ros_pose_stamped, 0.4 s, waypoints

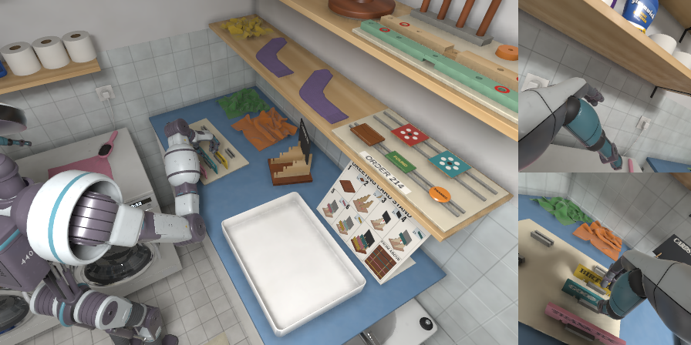R 735 -229 101, 4 -4 -100, 73 -68 6, 31, tips 20 35 153, 30 85 155, 6 88 155. L 501 545 291, 83 -42 -37, -54 -75 -37, 119, tips 21 14 152, 30 -130 154, 6 -130 154. Base. Camera -379 -734 1201, 67 14 -72, 20 -98 0
right_pose: {position: {x: 0.7353, y: -0.2291, z: 0.1010}, orientation: {x: 0.917, y: 0.397, z: 0.010, w: 0.027}}
right_gripper: {position: 0.0311}
right_thumb: {thumb_x: 0.0197, thumb_y: 0.0353, thumb_z: 0.1527}
right_index: {index_x: 0.0298, index_y: 0.0850, index_z: 0.1548}
right_middle: {middle_x: 0.0057, middle_y: 0.0884, middle_z: 0.1546}
left_pose: {position: {x: 0.5013, y: 0.5449, z: 0.2913}, orientation: {x: 0.750, y: -0.351, z: 0.560, w: 0.015}}
left_gripper: {position: 0.1190}
left_thumb: {thumb_x: 0.0214, thumb_y: 0.0135, thumb_z: 0.1519}
left_index: {index_x: 0.0299, index_y: -0.1296, index_z: 0.1536}
left_middle: {middle_x: 0.0058, middle_y: -0.1301, middle_z: 0.1545}
base: {forward: 0.0000, left: 0.0000, turn_left: 0.000}

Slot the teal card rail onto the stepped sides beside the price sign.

right_pose: {position: {x: 0.7384, y: -0.2308, z: 0.0581}, orientation: {x: 0.918, y: 0.397, z: 0.010, w: 0.027}}
right_gripper: {position: 0.0309}
right_thumb: {thumb_x: 0.0197, thumb_y: 0.0351, thumb_z: 0.1528}
right_index: {index_x: 0.0301, index_y: 0.0854, index_z: 0.1549}
left_pose: {position: {x: 0.5012, y: 0.5450, z: 0.2910}, orientation: {x: 0.750, y: -0.351, z: 0.560, w: 0.015}}
left_thumb: {thumb_x: 0.0213, thumb_y: 0.0135, thumb_z: 0.1519}
left_index: {index_x: 0.0299, index_y: -0.1295, index_z: 0.1536}
